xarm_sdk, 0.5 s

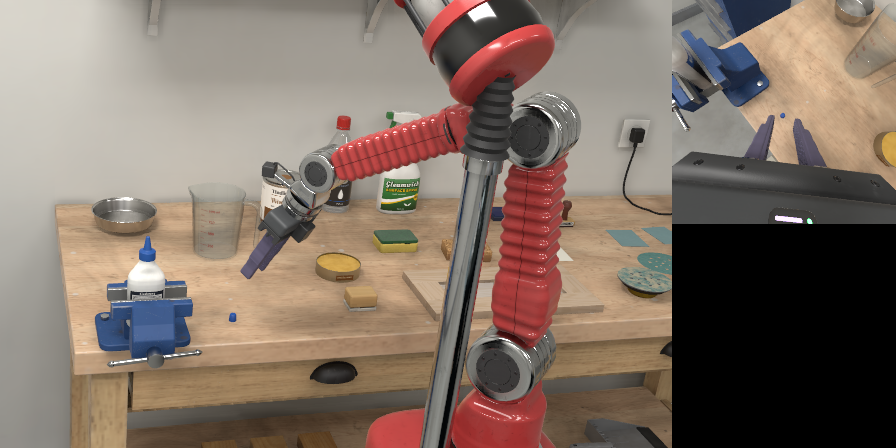R 406 359 134, 36 33 -87, 69 -73 1, 36. Camera -1316 816 999, 87 -31 -39, -29 -95 11
arm.set_servo_cartesian([406.0, 359.1, 133.7, 179.5, -29.1, 43.7])
arm.set_gripper_position(236)

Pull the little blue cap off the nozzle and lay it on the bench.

arm.set_servo_cartesian([406.3, 358.4, 135.6, 179.5, -29.0, 43.7])
